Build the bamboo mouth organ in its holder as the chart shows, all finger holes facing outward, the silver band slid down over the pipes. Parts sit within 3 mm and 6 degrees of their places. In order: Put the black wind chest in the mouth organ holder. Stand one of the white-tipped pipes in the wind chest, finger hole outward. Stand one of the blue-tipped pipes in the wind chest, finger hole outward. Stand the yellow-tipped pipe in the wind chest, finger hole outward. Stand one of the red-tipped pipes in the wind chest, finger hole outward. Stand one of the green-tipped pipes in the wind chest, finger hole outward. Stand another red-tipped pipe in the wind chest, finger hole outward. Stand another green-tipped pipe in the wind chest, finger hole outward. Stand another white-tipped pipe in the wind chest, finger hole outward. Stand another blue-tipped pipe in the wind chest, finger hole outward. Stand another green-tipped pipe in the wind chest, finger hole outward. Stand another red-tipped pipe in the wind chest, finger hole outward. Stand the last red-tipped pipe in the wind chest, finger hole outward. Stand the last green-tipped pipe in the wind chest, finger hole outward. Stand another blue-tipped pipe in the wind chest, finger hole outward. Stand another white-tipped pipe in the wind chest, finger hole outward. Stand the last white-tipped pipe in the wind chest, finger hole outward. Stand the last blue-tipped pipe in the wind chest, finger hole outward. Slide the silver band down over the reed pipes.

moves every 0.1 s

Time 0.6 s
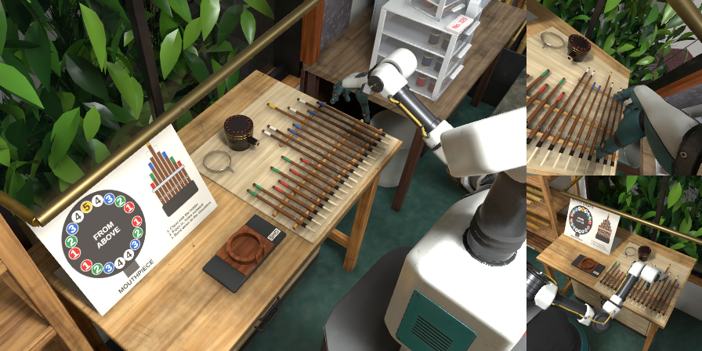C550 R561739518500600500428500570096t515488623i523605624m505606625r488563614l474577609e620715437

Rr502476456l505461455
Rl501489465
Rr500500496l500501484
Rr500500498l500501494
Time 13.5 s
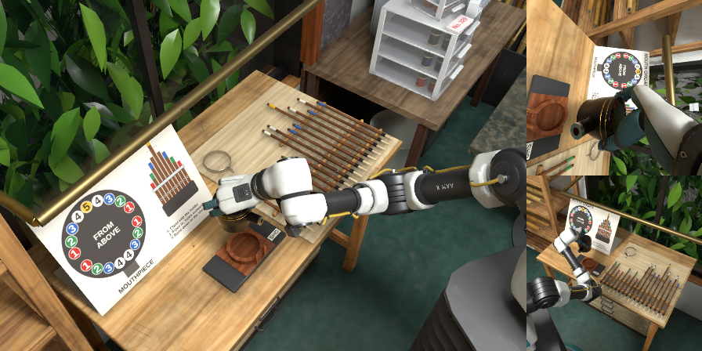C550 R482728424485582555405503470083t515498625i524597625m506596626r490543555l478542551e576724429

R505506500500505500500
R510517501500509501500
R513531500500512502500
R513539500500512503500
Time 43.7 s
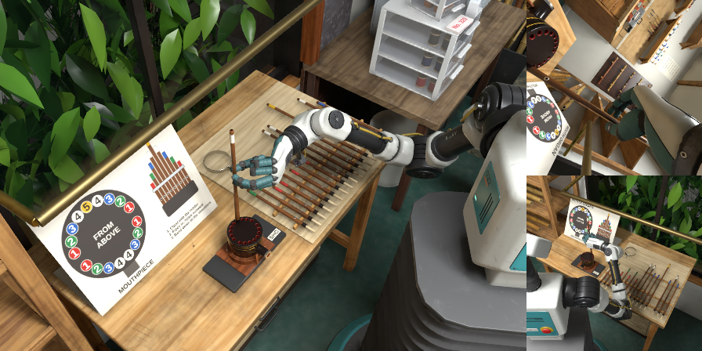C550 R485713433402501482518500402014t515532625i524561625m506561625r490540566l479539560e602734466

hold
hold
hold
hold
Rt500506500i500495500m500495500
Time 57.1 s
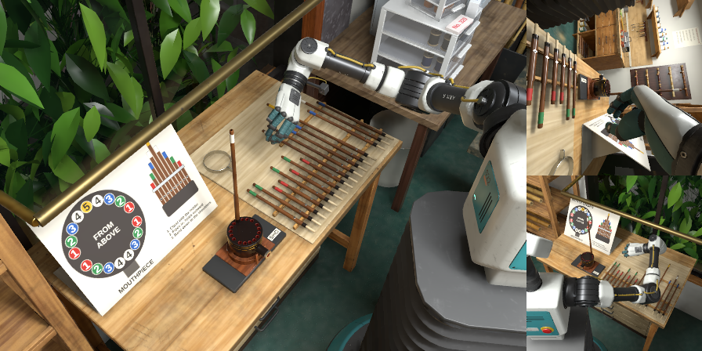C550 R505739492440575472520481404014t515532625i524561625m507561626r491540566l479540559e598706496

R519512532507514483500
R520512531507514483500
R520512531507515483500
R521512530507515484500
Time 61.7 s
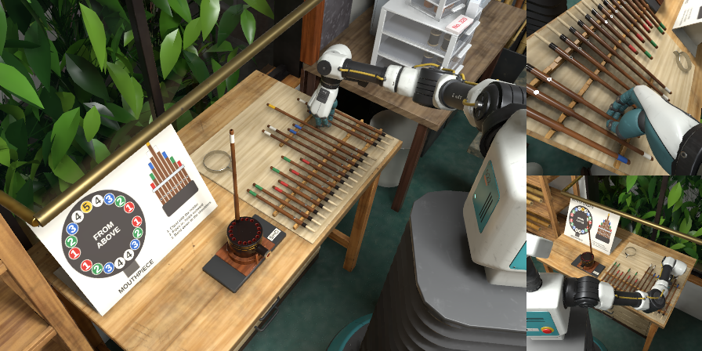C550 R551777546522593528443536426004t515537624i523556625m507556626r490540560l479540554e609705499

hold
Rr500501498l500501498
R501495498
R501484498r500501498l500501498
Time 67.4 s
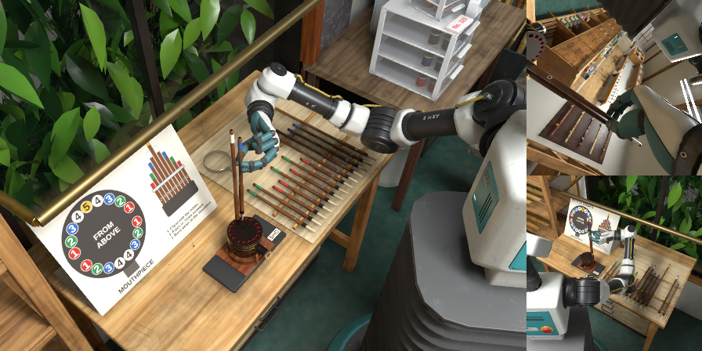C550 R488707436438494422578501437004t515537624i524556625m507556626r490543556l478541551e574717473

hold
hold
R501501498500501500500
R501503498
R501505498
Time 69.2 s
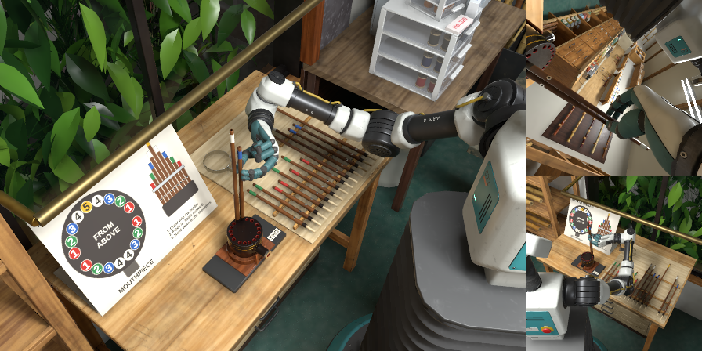C550 R487713436437494423577500437007t515535625i524557625m507557626r490543556l478541551e575719472

Rt500496500i500504500m500504500
hold
Rt500499500m500503500r500499502l500499501
Rr500498506l501498505
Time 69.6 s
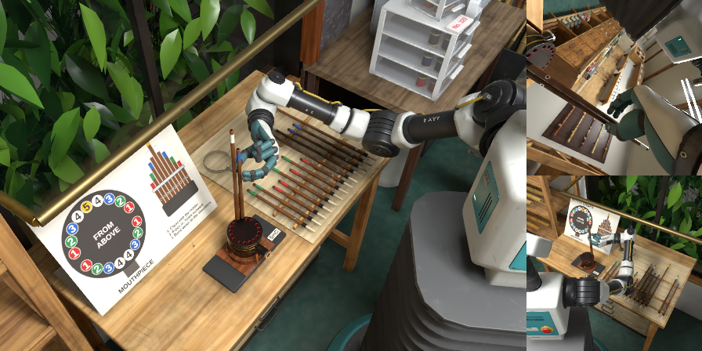C550 R487713436437494423577500437014t515532625i524560625m507561626r490542557l478541551e575719472

R501499498501501500500m500501500r500499504l500499504
R501499498501506500500r500497504l500499503
R502498497501512499500r500498504l500500502
R503498496502517498500
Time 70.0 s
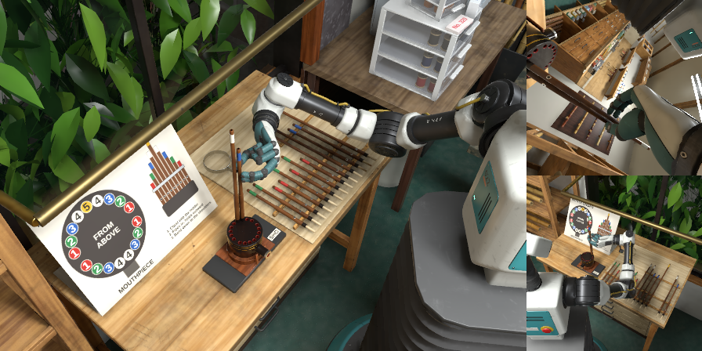C550 R487713436428496431569500428014t515532625i524560625m507562626r490539563l478540556e580721473

R503498495502521498500l501500502
R503498494502523498500r500500502
R502498494502524498500r500501502l501500502
R502498494501524499500
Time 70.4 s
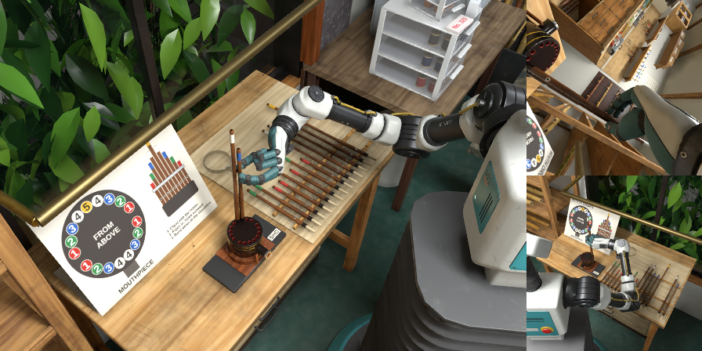C550 R487713435409501458542501409014t515532625i524560625m507562626r490540566l479539558e595726476

R502499494500523500500l500500502
R502498495499518501500
R502498497500513501500
R501499498500507500500
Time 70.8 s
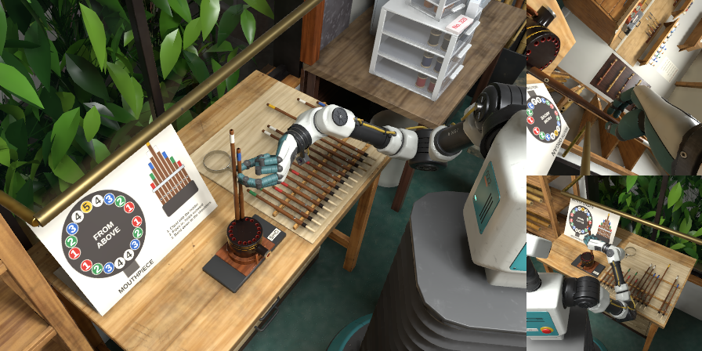C550 R487713435402500481519501402014t515532625i524560625m507562626r490540566l478539560e605732470

hold
hold
hold
hold
R500498498
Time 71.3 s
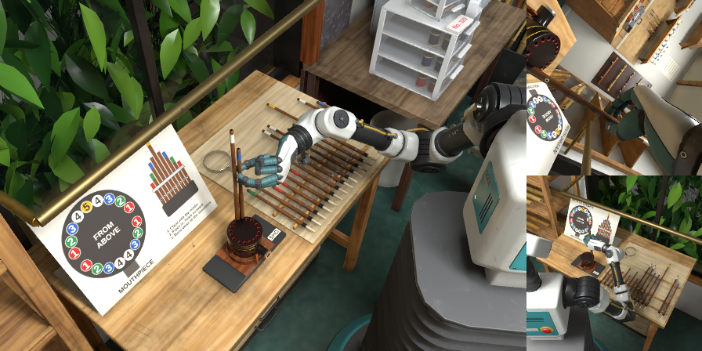C550 R487713435402501482518500402014t515532625i524560625m507562626r490540566l478539560e606733469

hold
R500499498
hold
R500499499
hold
Rt500506500i499496501m499494500
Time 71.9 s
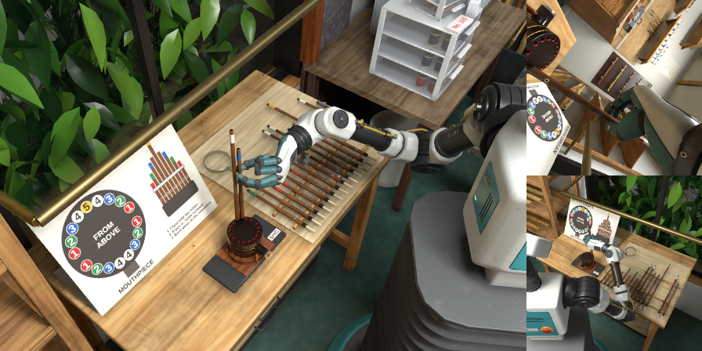C550 R487713434402501482518500402014t515532625i524560625m507562626r490540566l478539560e606733469

hold
Rt500506500i500495500m500494500
Rt500501499i500493499m500499499
Rt500504499i500497499m500498499r500500499
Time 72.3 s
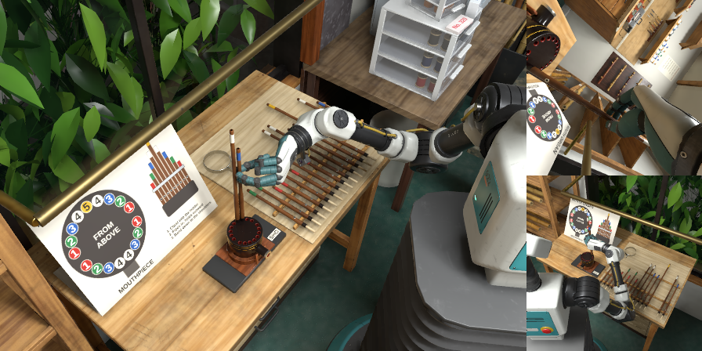C550 R487713434402501482518500402006t515535625i524556626m506557626r490540566l478539560e605733469

Rr500500498l501500499
Rm500498499l501500498
Rr500500498
hold
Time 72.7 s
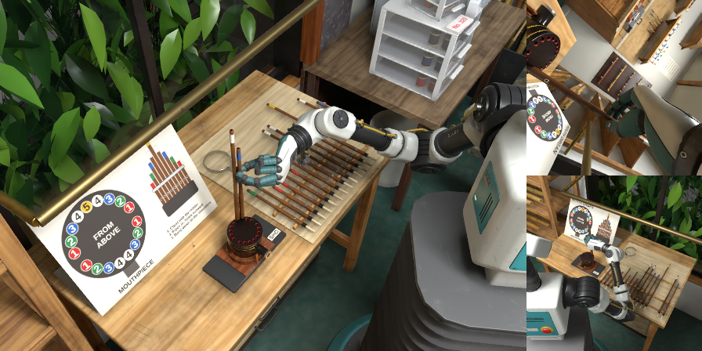C550 R487713434402501482518500402006t515536625i524556626m506556625r490540564l479539558e605733469

hold
R500499499500495500500
R500499500500489500500
R499499502500484500500
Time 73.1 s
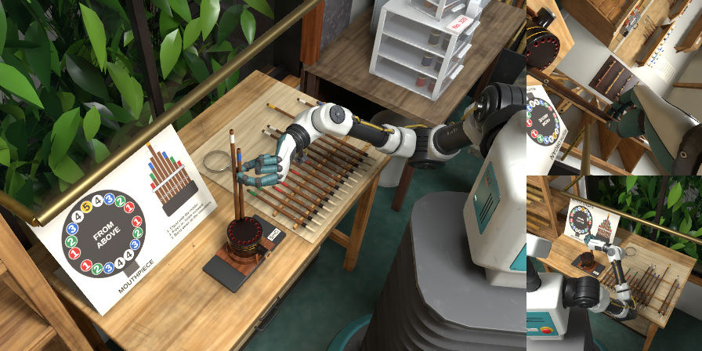C550 R487714434403501474526500403006t515536625i524556626m506556625r490540564l479539558e604731472

R498499503500479500500
R497498503500476500500
R497498503500475500500
R498498502500477500500t501505498
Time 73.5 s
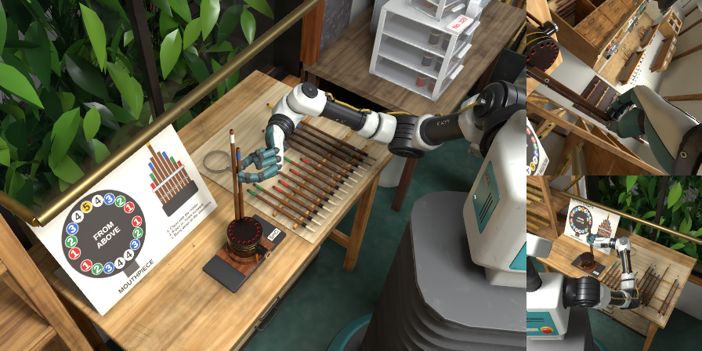C550 R487714435416500445555500416006t515536625i524556626m506556625r490540564l479539558e590725475

R498498501501479500500
R499498500501484500500
R500498499500489500500
R501498499500494500500
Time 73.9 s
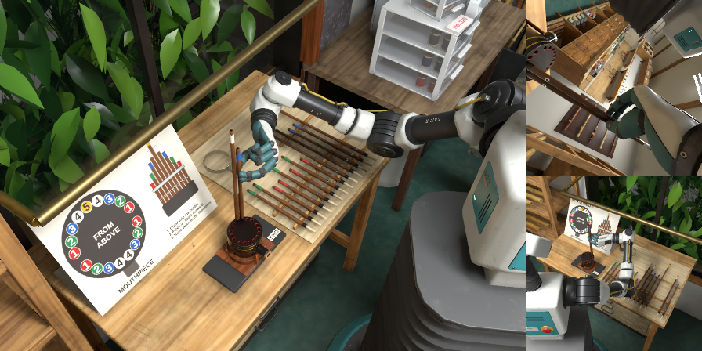C550 R487714435432500426574500432006t515536625i524556626m506556625r490540564l479539558e577720472

R501498499
hold
hold
Rt501502500i500499500m500499500
Rt500499500i500499500m500499500
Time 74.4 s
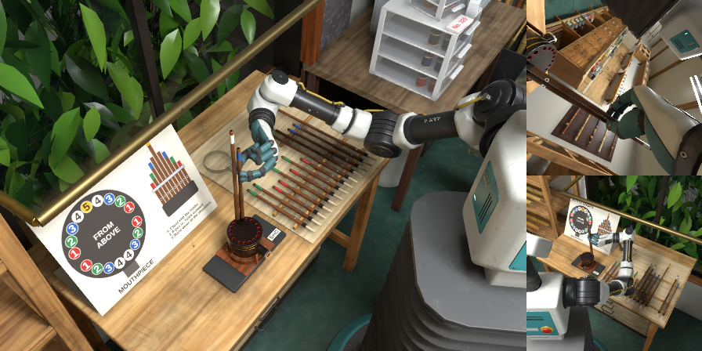C550 R487713435434500425575500434006t515536625i524556626m506556625r490540564l479539558e576720472

Rt500498500i500502500m500502500
Rt500496500i500505500m500505500
hold
Rt500498500m500503500r500500501l500500501
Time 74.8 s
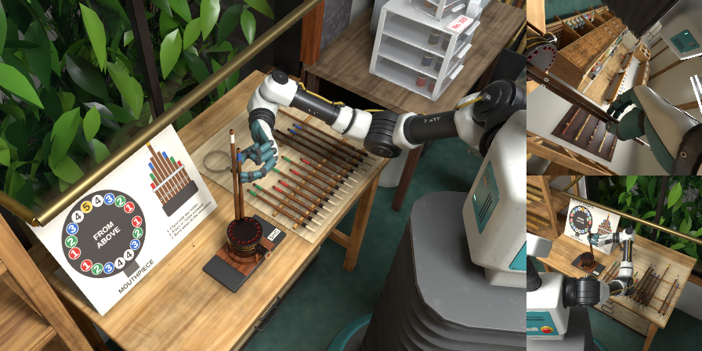C550 R487713435434500425575500434014t515532625i524560626m506561626r490540564l479539558e576720472

hold
Rt500501500r500500502
Rl500500501
hold
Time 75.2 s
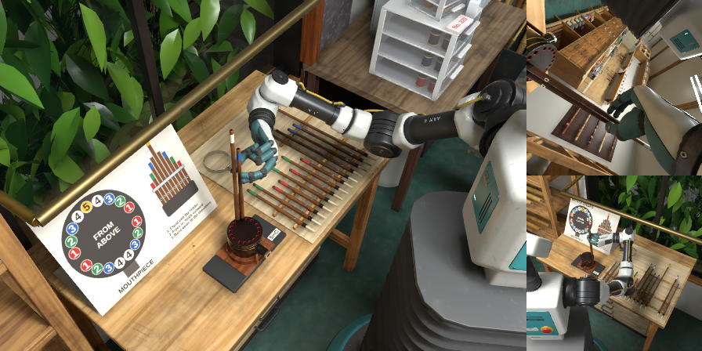C550 R487713435434500425575500434014t515532625i524561626m506561626r490540565l479539559e576720472

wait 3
R501498499
hold
hold
R509500508500500499500
R516503518500501497500
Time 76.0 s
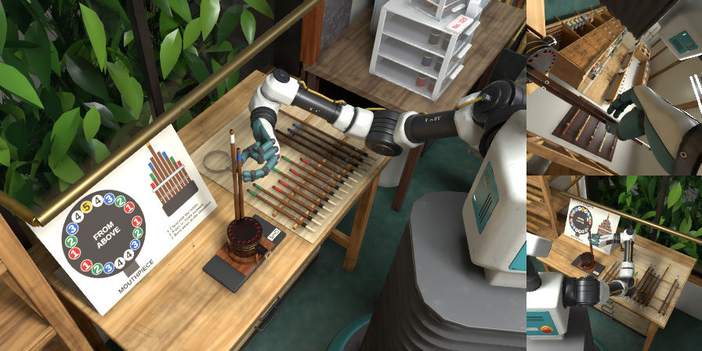C550 R489714438434501425575499434014t515532625i524561626m506561626r490540566l478539559e577720473

R518510525500504491500
R515517527500506485500
R513520528500508480500
R513521528500508478500
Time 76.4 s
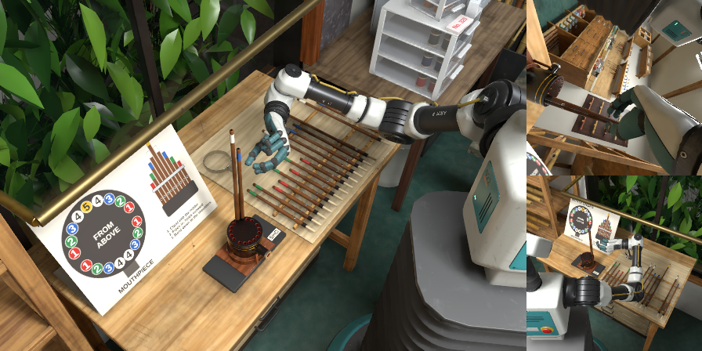C550 R494722450429517432566483427014t515532625i524561626m506561626r490540566l478539559e586718481

R513520527500509478500
R513519527500509478500
R513517526500509478500
R514518526500509478500
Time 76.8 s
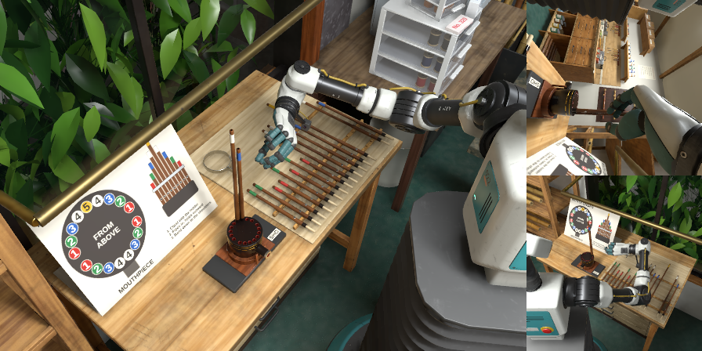C550 R500732462430541441547464419014t515532625i524561626m506561626r490540566l478539559e594715488

R515517526501510478500
R515517526501510479500
R516516525500510479500
R516516525500510478500
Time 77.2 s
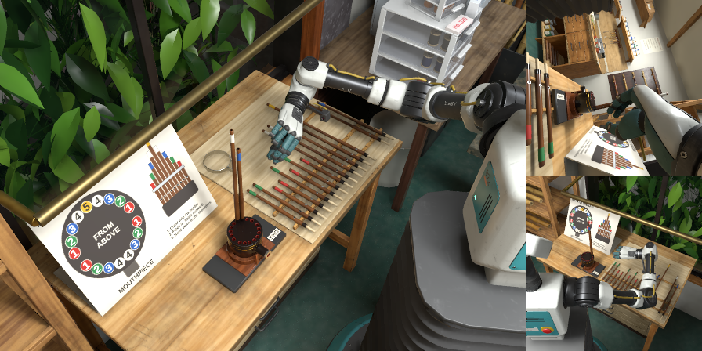C550 R505740473437559450525454415014t515532625i524561626m506561626r490540566l478539559e601712493

R517516524500510478500
R518516524500511479500
R519516524501511479500
R520516525501511479500
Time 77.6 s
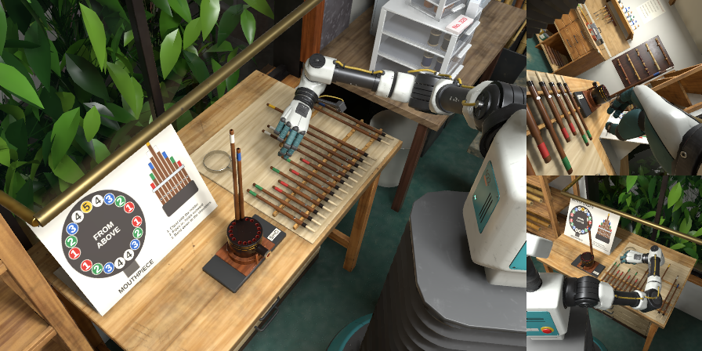C550 R514749485454579460492451413014t515532625i524562626m506561626r490540566l478539559e606708497

R520516525500512479500
R521517524500512479500
R521518523501511481500
R520518522501510483500
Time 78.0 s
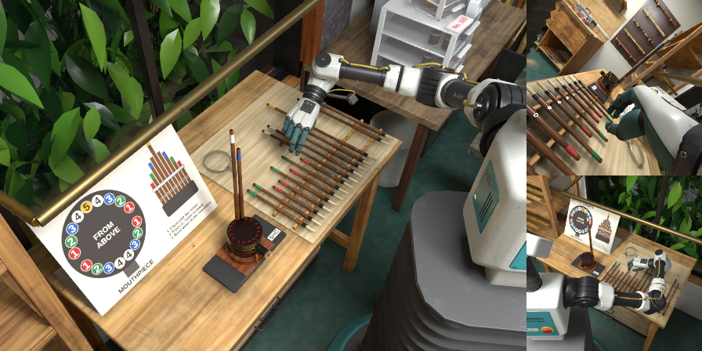C550 R524757496473590466464458417014t515532625i524562626m506561626r490540566l478539559e610705499

R517516518501508486500
R512511512500505491500
R507506505500503495500
hold
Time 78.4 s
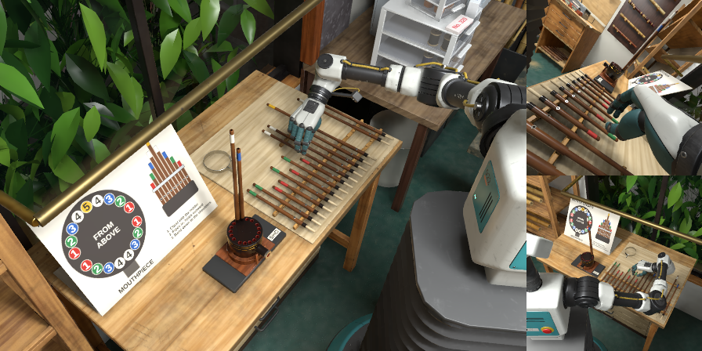C550 R528762501482593467454463420014t515532625i524562626m506561626r490540566l478539559e611705499

hold
R500498499
hold
B502492495
B506479486
